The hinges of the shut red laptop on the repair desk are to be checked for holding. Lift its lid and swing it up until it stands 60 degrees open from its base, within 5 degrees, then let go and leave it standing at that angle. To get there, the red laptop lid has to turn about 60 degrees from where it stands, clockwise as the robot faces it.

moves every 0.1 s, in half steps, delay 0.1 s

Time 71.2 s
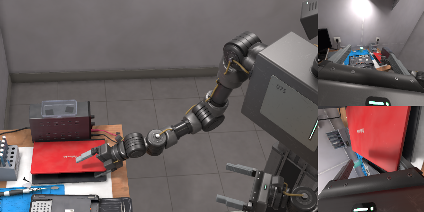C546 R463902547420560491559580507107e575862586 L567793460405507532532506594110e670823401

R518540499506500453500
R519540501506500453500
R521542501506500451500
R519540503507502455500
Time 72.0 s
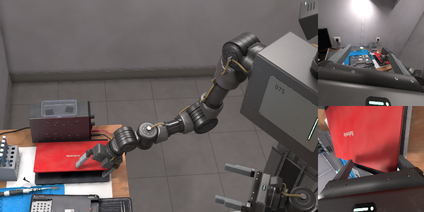C546 R468904547437577493576564509110e572862586 L566793460405507532532506594110e670823401

R530482505498500523500e545502530
R515492500499500511500e520500511
hold
hold
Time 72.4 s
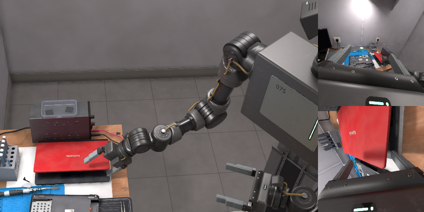C546 R472902547429570492569572509110e578862590 L566793460405507532532506594110e670822400

hold
hold
hold
hold
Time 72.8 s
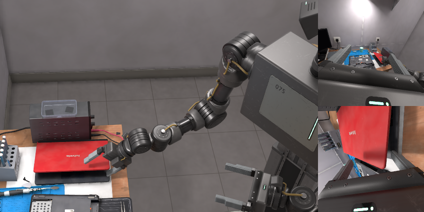C546 R472902547429570492569572508110e578862590 L566793461405507532532506594110e670822400

R523492509497502503460
R546486517494502508460
R562488525491502513460
R560498526490502517500
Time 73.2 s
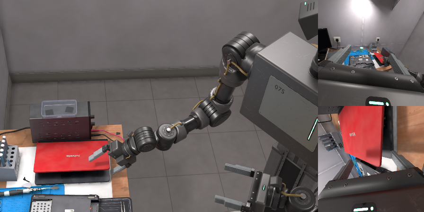C546 R479900550426566490566575505094e587862595 L566793460405507532532506594110e670822401

R548510527489502521460
R533520524488502524460
R523526523487502522460
R514528521487502520460
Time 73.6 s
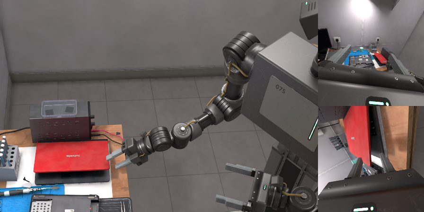C546 R487902554417555487555583499044e597860599 L566793460405507532532506594110e670822401

R505528519488502516469
R499526513491500513500
R498518507494500508500
hold
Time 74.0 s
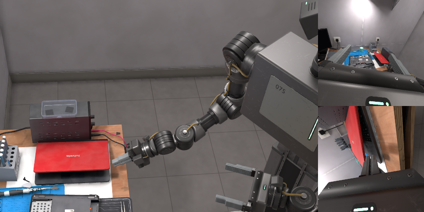C546 R488908558412544484546588492002e601859601 L566793461405507532532506594110e670822400

hold
R500500500
hold
hold
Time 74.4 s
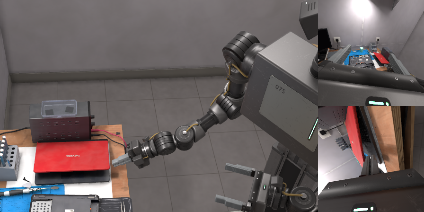C546 R488908558412544484546588491002e601859601 L566793460405507532532506594110e670822401

hold
R484510500
R467518498501500502500
R458518497
R462516496
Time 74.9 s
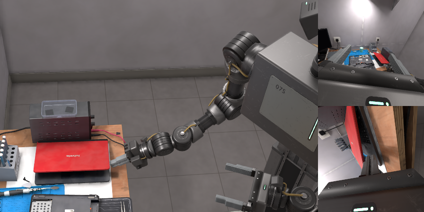C546 R483910557411543484545589491002e596860600 L566793461405507532532506594110e670822401

R477516498
R491516498
hold
R500512500
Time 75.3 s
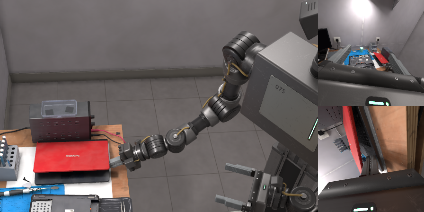C546 R479912557411542484544589491001e592861598 L567793460405507532532506594110e670822401

hold
hold
hold
R496506501499500502540
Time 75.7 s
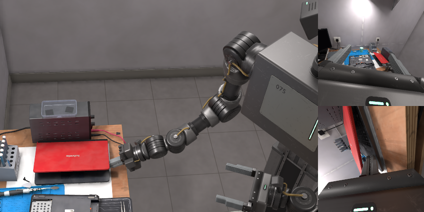C546 R479912557411542484544589491001e593861598 L566793460405507532532506595110e670823401

R495500503494502508540
R493490506486504516540
R494486510478506520540
R495484512475506517540
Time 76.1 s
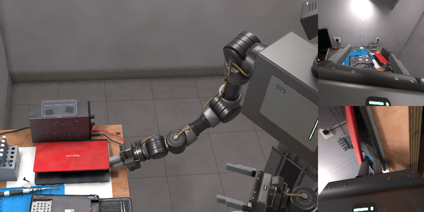C546 R479909558407532483534593484026e594861597 L567793460405507532532506595110e670823401

R493488514476506510540
R494490516477504506540
R494496518477504500540
R495498522475504498534
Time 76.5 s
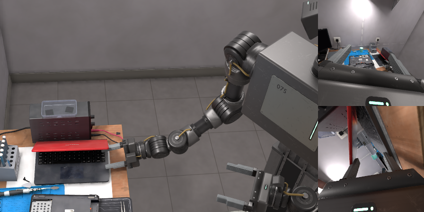C546 R478902561403515482521591465083e596861597 L567793461405507532532506594110e670823401

R495502522476504496500
R495512514486502493500
hold
hold
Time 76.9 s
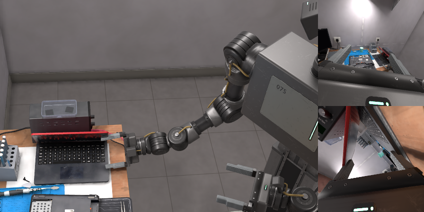C546 R478900564402511482519586453108e597861598 L567793460405507532532506595110e670823401

R497512503
hold
R497512503
hold
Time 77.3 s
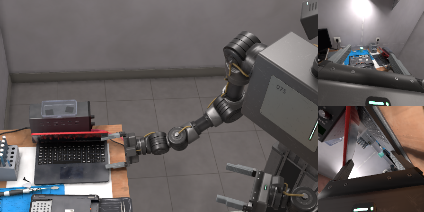C546 R478900564402512482519586453108e597861598 L567793460405507532532506594110e670823401

R498508501
R499502498
R504496493
R511492487
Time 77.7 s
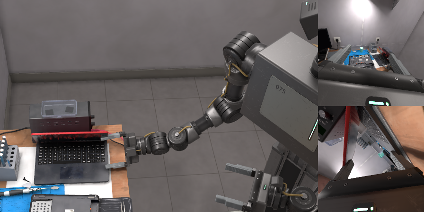C546 R478900564402512482519586453108e597861597 L566793461405507532532506594110e670823401

R531486486
R562486490
R584486497500500500500
R589484502
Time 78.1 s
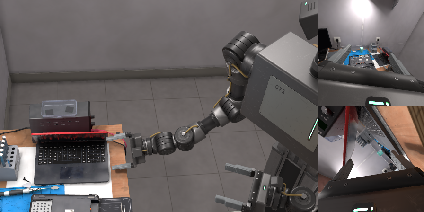C546 R486897562403514482521585452110e603860598 L566793460405507532532506594110e670822400

R583482503
R571482502
R550484501e550484501
R523490500
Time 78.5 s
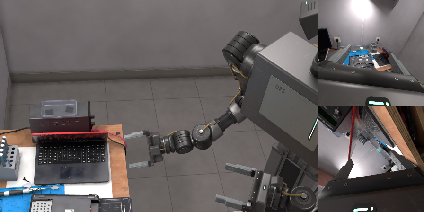C546 R502894562403513482521585452110e621855600 L566793460405507532532506594110e670822400

R506498500
hold
hold
hold
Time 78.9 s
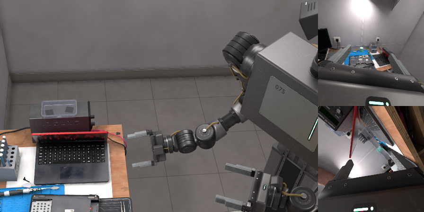C546 R503893562403513482520585452110e622855600 L566793461405507532532506594110e670822400

hold
hold
hold
hold
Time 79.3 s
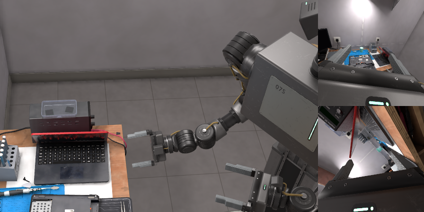C546 R503893562403513482520585452110e622855600 L566793460405507532532506594110e670822400

hold
hold
hold
hold
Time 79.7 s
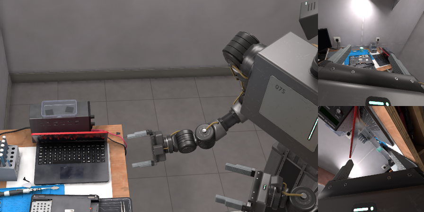C546 R503893562403513482520585452110e622855600 L566793460405507532532506594110e670822400

hold
hold
hold
hold
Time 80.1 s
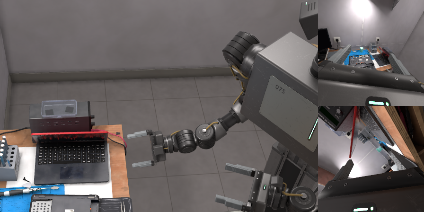C546 R503893562403513482520585452110e622855600 L566793460405507532532506594110e670822400

done
